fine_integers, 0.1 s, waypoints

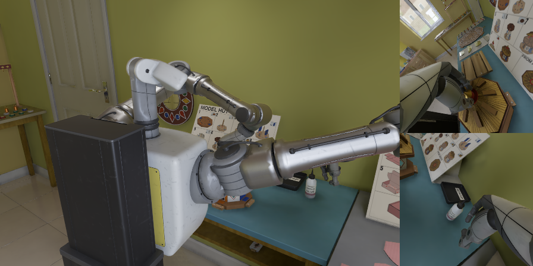R 577 -402 97, 0 0 -100, 82 58 0, 8, tips 17 33 122, 18 68 124, 7 47 80, -11 44 71. L 452 -57 156, 0 0 -100, 10 -100 0, 17, tips 15 -31 134, 26 -64 135, 6 -65 136, -11 -46 60. Base. Camera -507 -497 650, 81 48 -33, 50 -86 -3
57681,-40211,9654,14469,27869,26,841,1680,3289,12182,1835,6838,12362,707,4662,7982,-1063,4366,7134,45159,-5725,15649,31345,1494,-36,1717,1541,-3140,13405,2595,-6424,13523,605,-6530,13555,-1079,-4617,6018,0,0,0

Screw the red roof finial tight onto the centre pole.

57655,-40185,9670,14441,27881,41,825,1693,3270,12184,1832,6835,12363,701,4697,8005,-1061,4366,7144,44990,-5712,15674,31382,1694,17,1942,1541,-3040,13405,2595,-6524,13523,605,-6596,13607,-1077,-4621,6011,20,36,-2
